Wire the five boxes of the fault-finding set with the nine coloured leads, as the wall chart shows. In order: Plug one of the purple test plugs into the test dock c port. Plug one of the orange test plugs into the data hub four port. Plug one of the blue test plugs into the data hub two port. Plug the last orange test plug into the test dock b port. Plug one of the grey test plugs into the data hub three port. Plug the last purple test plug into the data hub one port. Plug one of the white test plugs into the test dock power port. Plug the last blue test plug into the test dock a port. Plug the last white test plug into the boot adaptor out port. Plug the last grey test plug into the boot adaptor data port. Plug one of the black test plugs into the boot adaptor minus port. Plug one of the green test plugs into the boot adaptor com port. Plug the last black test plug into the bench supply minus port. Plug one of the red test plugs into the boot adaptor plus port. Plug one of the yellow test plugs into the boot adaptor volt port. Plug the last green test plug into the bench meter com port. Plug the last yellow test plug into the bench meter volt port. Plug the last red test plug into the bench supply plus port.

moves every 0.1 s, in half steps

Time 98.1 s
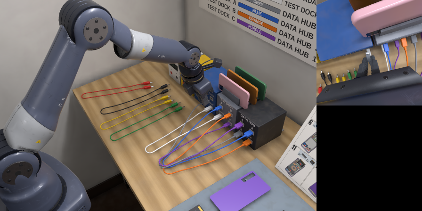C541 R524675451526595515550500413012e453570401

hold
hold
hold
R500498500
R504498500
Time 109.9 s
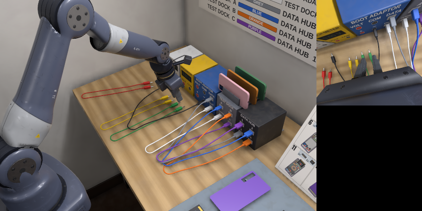C541 R501678461526595515551500414020e442565406

R499498497
hold
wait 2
R499518497
R499538497500502500500
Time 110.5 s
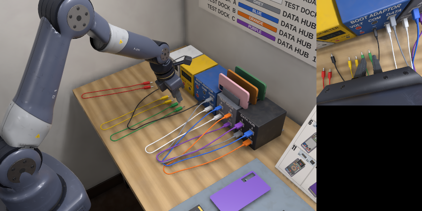C541 R500679461526595515551500414020e443566407

R499548497
R499544497
R499530497
R499522497
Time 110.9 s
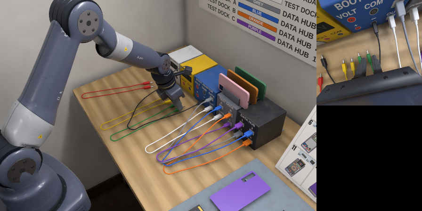C541 R500688461526596515550500413020e446571410

R501516498
R499514497
R498510499
R498506499
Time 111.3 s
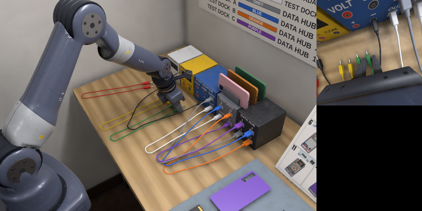C541 R501692461526595515550500413020e447572411

hold
R500502500500500500480
hold
hold
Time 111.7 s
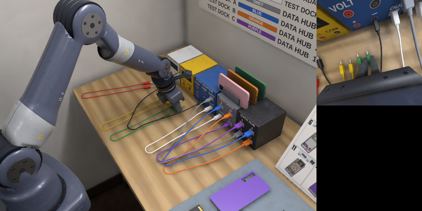C541 R500692461526595515550500413011e447573411

hold
R503498495
R503478495
R506454497
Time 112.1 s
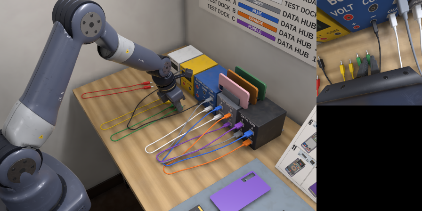C541 R501690461526595515550500413010e447572410

R514434496
R525428493
R547444490
R566468490
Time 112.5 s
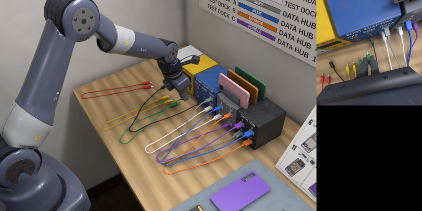C541 R509676459526595515550500413010e445567405

R560490493501500498500
R542498495
R521498496
hold
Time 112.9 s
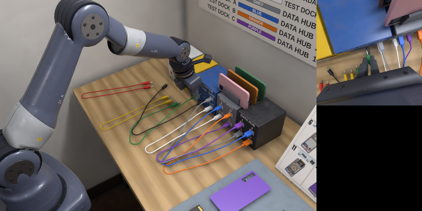C541 R517676459526595515550500413010e450570405

hold
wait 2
R502498501
R505496503500498500500
R507496504
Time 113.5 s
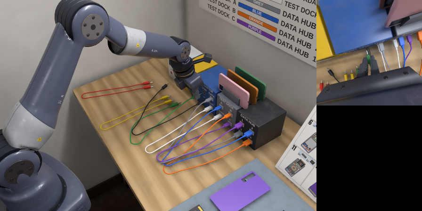C541 R517676459527595515550500413010e450570405

R507498504
R508498502
R508498502
R508498502
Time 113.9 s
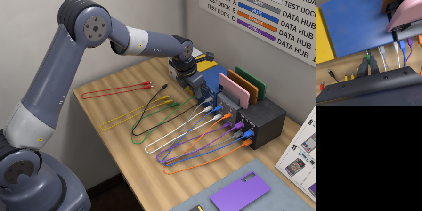C541 R519675460526595515551500414010e451572406

R510498506
R512496507
R512496507
R512496507503500499500
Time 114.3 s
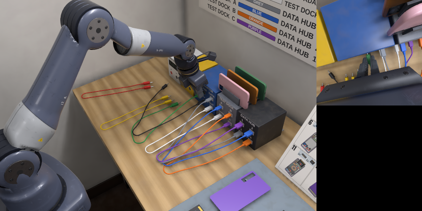C541 R521676461526596515550500414010e452573406

R514496508
R516496509
R519496511
R516496509
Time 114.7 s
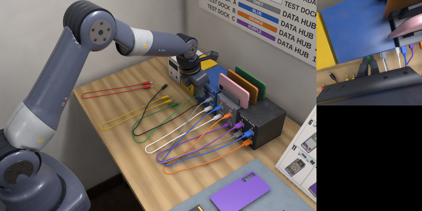C541 R522676462525596515550500414010e453575407

hold
hold
R507496504
R500498500503500495510
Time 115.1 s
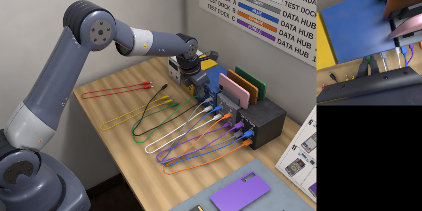C541 R522676462525596515550500414011e453574407

R498498499
hold
hold
R498494499
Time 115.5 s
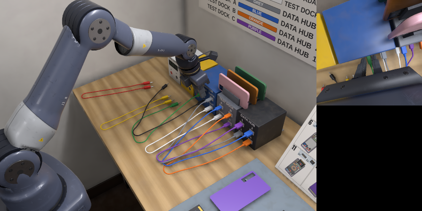C541 R522676462526595516550500414020e453574406

R497476498
R493458505
R471456530
R448468553
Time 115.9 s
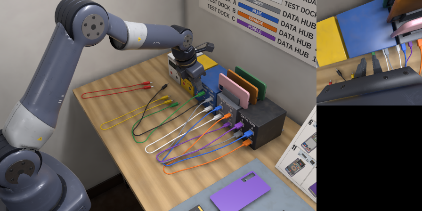C541 R519669465526595516550501414020e450571406

R432482569500498500500
R427492573
R426498575
R426500575499500502500
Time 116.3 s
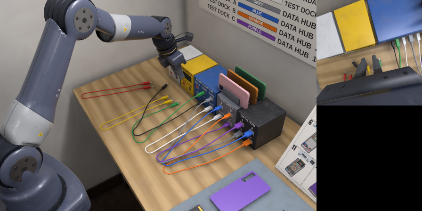C541 R504667481526595516551500414020e442570413

R425500577
R432504574500498500500
R446526557
R464546534
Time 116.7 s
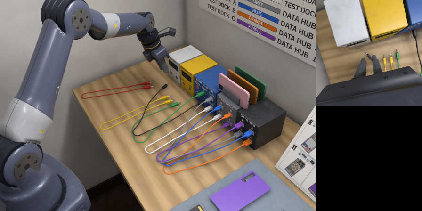C541 R488671497526595515551500414020e436575422

R482546515
R496534502
R499520497
hold
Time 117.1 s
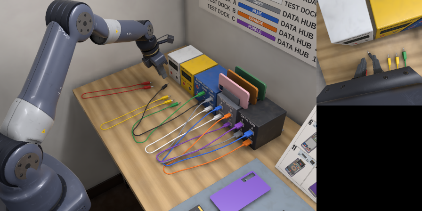C541 R487678498525595516552500414020e436579426

R499498497
hold
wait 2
R501502498500494500500
R499506497500486500500
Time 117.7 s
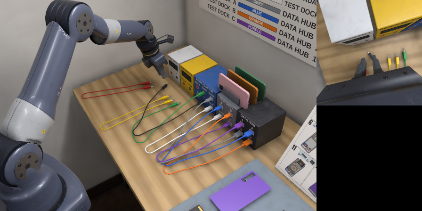C541 R487678498525595516553500415020e436579425

R500510496500480500500
R502512497500478500500
R500514496500478500500
R499512497500478500500
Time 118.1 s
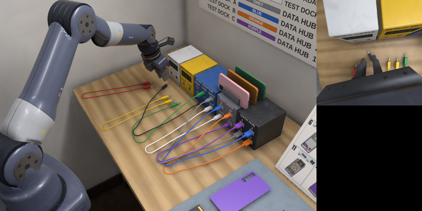C541 R487681498523595519566500425020e438579425

R498510496500478500500
R499514497500478500500
R499524497502484501500
R500532496502490501500
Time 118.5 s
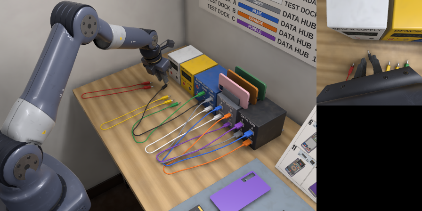C541 R487684498520595522576500435020e439581425

R499528497
R499522497
R499516497
R499514497
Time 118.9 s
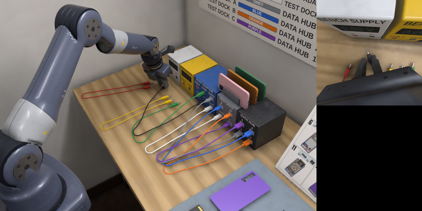C541 R487690498519595523578500437020e441583426

R501510498
R501506498
hold
hold
R499502497500500500480
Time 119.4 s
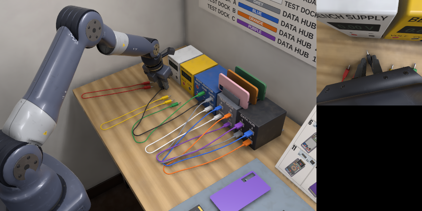C541 R487692498519595523578500437020e441584427

hold
hold
hold
R501496498500506500500
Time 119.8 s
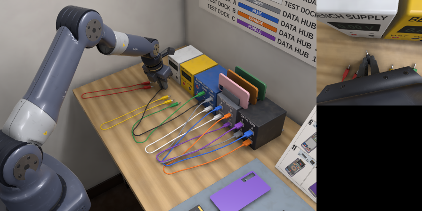C541 R487692498519595523578500437010e441584427

R501488498500514500500
R503478499500520500500
R503472499500526500500
R510474503501530498500
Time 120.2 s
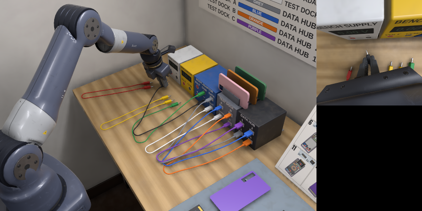C541 R488688498521596520568501426010e440583427

R518482508499530497500
R524492510501528498500
R523496509501520498500
R516496505501512498500
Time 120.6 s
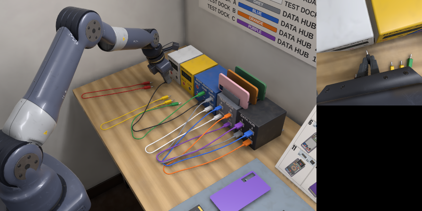C541 R491686500526595516553500415010e440586429

hold
hold
hold
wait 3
R502498501501500503500
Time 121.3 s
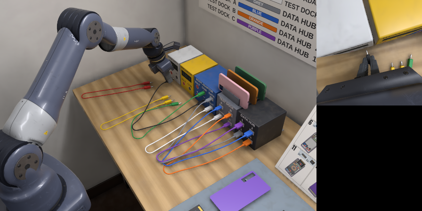C541 R493686500527595516550500414010e440586429

R503498502
R508498502
R508498502
R510500503
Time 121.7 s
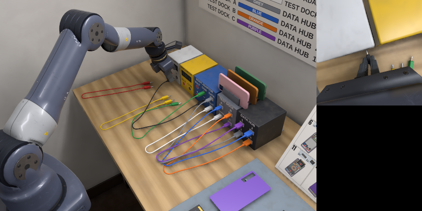C541 R494686501526595516550501414010e441588429

R510500503
R510498503
R511496504
R513498505
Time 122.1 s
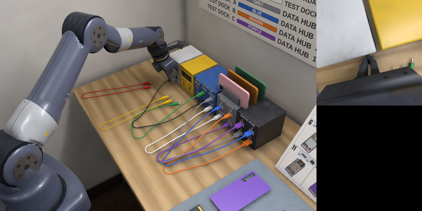C541 R496686502525596515550501414010e442590430

R513498505
R515498506
R516498509
R517498510
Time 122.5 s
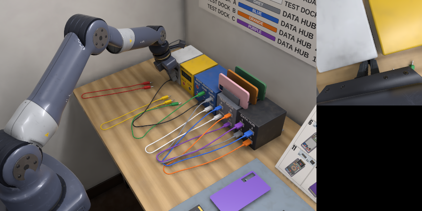C541 R497686503525596515550500413010e443592430

R515498506
hold
hold
R507498504
R500498500504500498510
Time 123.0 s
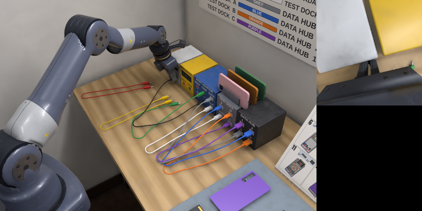C541 R497686503525596515550500413010e443592430

hold
R498498496
hold
R498494499
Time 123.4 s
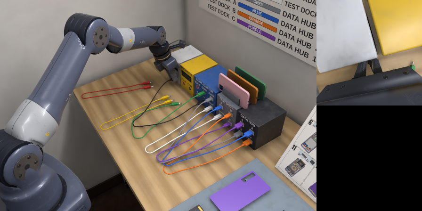C541 R498686503525595516550501413020e443591430

R498480499
R495464497500502500500
R472458493500510500500
R445462491498518499500
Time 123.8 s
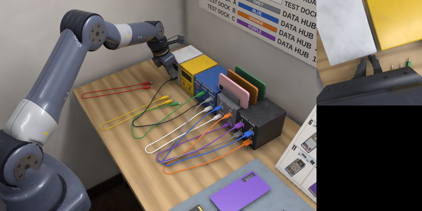C541 R495680503526595515547501412020e441586429

R424476488498524499500
R415492487500528500500
R418500487500526500500
R428500488498522499500
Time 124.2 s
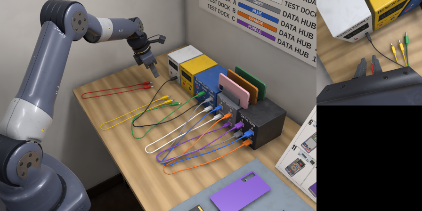C541 R478677501529595510530501405020e431579428

R448498490497518501500
R467500493499512502500
R484498495
R495498497
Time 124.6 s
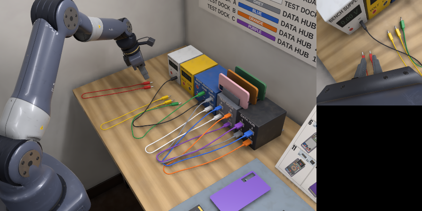C541 R470678499529595506521500402020e427577429

hold
hold
hold
R496516495500508500500
R492534493500514500500
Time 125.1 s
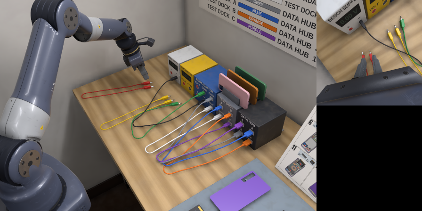C541 R469679499529596506519500402020e427577429

R492544493500510500500
R497544494500506500500
R498534496
R499522497
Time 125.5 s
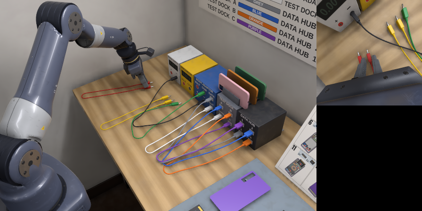C541 R468688498529596504513500401020e427582433

R499514497
R499514497
R499512497
R501506498
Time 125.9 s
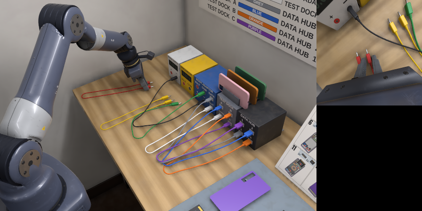C541 R468692498529596504513500401020e428584434

hold
R501500498501500498480
hold
hold
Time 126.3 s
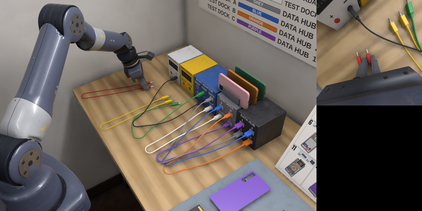C541 R468692499530595504513500401014e427584434

hold
R500500496
hold
R501488494
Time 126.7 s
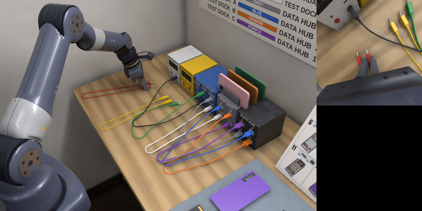C541 R468692498530595504513500401010e427584434

R502468492499496502500
R513450482502490501500
R529444459500486500500
R543454437500480500500
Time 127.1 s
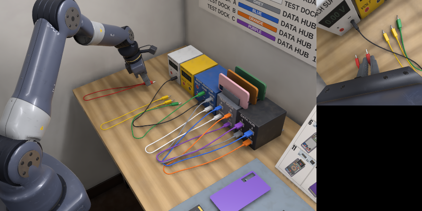C541 R472682492529595507522500402010e428576428

R552476422499478502500
R558494413499478502500
R559500411500478500500
R559500411500478500500
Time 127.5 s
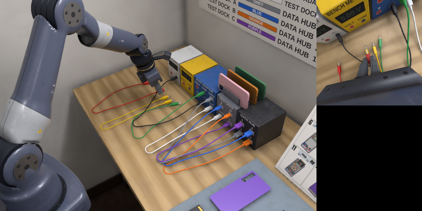C541 R484681476527596511536500407010e434568416

R559500414500478500500
R564504431500480500500
R569514466500486500500
R568520498
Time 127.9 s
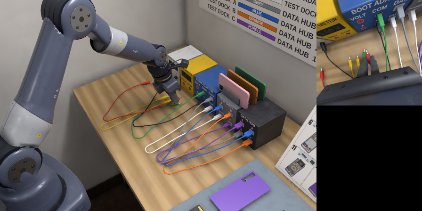C541 R500683463525596515549500413010e443567409

R564522517500498500500
R556516523501498498500
R540510519502500497500
R525504512
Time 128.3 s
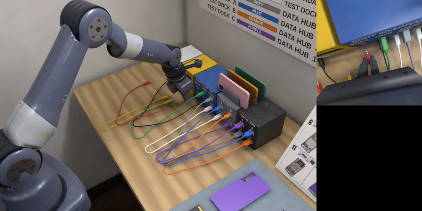C541 R511686468526595515550500413010e450575412

hold
hold
hold
R500498500
hold
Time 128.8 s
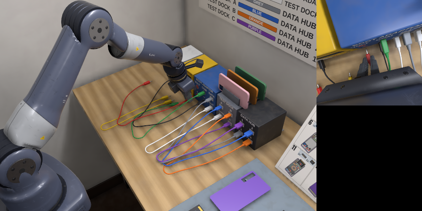C541 R511686468527595515550500413010e450576412

hold
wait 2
R503496499502498501500
R506496501
R508498502
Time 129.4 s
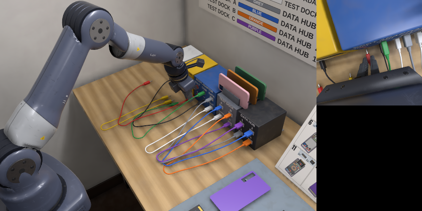C541 R512686469526595516551501414010e451577412

R508498502
R510498503
R509498505
R510498506
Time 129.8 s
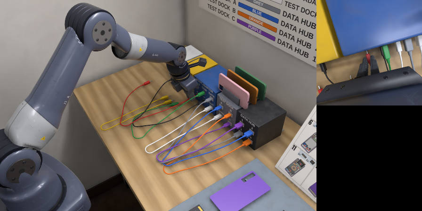C541 R514686470525595516551501414010e452578413

R510498506
R512498507
R512498507
R516498509
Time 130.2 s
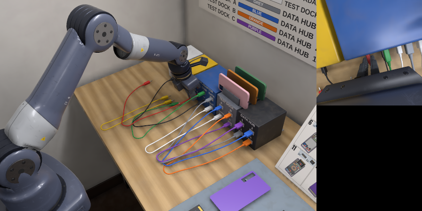C541 R515686470525596515550501414010e453580413

R517498510
R517498510
R516498509
hold
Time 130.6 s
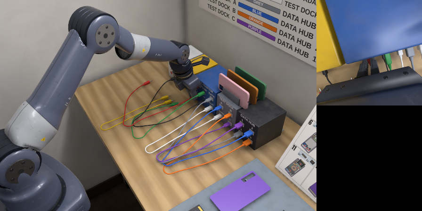C541 R516686471524596515550501414010e453581414

hold
R507498504
R500498500503500495510
R498498499
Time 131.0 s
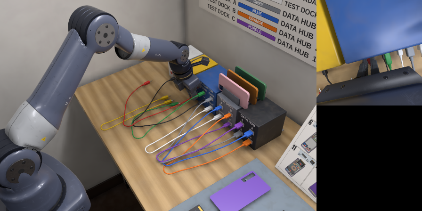C541 R516686471525595515550501414011e453580414

hold
hold
R498494499
R499478497
